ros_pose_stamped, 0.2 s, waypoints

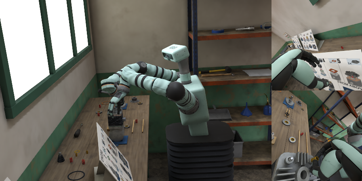R 475 -5 222, 0 0 -100, -62 -78 1, 0, tips 15 31 90, 15 49 91, 6 38 53. L 449 402 330, 9 2 -100, -49 -87 -6, 44, tips 13 -10 105, 18 -67 105, 4 -68 105. Base. Camera 225 1893 886, 7 -96 -28, -100 -5 -7
right_pose: {position: {x: 0.4747, y: -0.0046, z: 0.2222}, orientation: {x: 0.944, y: -0.329, z: -0.001, w: 0.003}}
right_gripper: {position: 0.0000}
right_thumb: {thumb_x: 0.0146, thumb_y: 0.0310, thumb_z: 0.0895}
right_index: {index_x: 0.0152, index_y: 0.0493, index_z: 0.0913}
right_middle: {middle_x: 0.0057, middle_y: 0.0381, middle_z: 0.0526}
left_pose: {position: {x: 0.4486, y: 0.4020, z: 0.3300}, orientation: {x: -0.966, y: 0.257, z: -0.039, w: 0.019}}
left_gripper: {position: 0.0443}
left_thumb: {thumb_x: 0.0126, thumb_y: -0.0104, thumb_z: 0.1047}
left_index: {index_x: 0.0181, index_y: -0.0670, index_z: 0.1053}
left_middle: {middle_x: 0.0038, middle_y: -0.0678, middle_z: 0.1052}
base: {forward: 0.0000, left: 0.0000, turn_left: 0.000}

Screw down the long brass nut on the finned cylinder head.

right_pose: {position: {x: 0.4750, y: -0.0050, z: 0.2202}, orientation: {x: 0.929, y: -0.369, z: -0.001, w: 0.003}}
right_gripper: {position: 0.0001}
right_thumb: {thumb_x: 0.0179, thumb_y: 0.0500, thumb_z: 0.0781}
right_index: {index_x: 0.0190, index_y: 0.0315, index_z: 0.0791}
right_middle: {middle_x: 0.0058, middle_y: 0.0374, middle_z: 0.0532}
left_pose: {position: {x: 0.4483, y: 0.4006, z: 0.3307}, orientation: {x: -0.965, y: 0.257, z: -0.039, w: 0.020}}
left_gripper: {position: 0.0445}
left_thumb: {thumb_x: 0.0125, thumb_y: -0.0104, thumb_z: 0.1047}
left_index: {index_x: 0.0181, index_y: -0.0672, index_z: 0.1053}
left_middle: {middle_x: 0.0038, middle_y: -0.0673, middle_z: 0.1052}
base: {forward: 0.0000, left: 0.0006, turn_left: 0.001}
